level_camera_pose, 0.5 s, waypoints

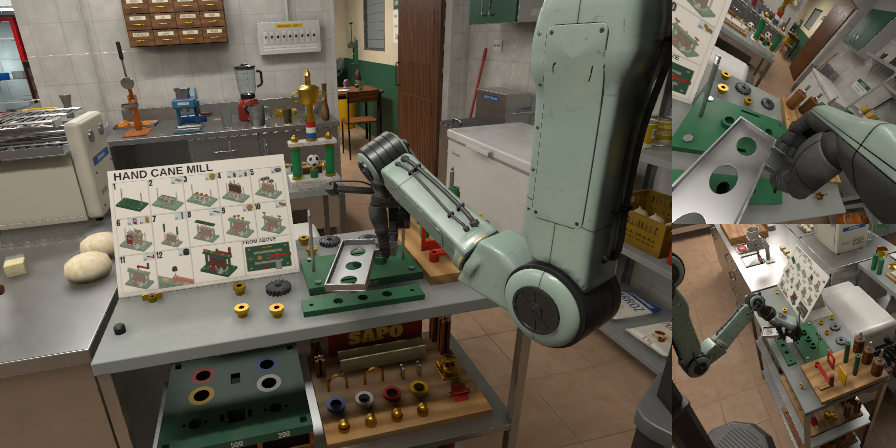R 88 417 863, 4 100 5, 22 -6 97, 30, tips 19 32 149, 30 81 150, 8 81 149, -14 52 67. Camera 515, -2 39 92, 100 5 0
R522604466504600505522494597030t500500500i500500500m500500500r500500500

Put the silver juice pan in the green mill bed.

R537611471504600505560494580015t502530490i498485495m499487495
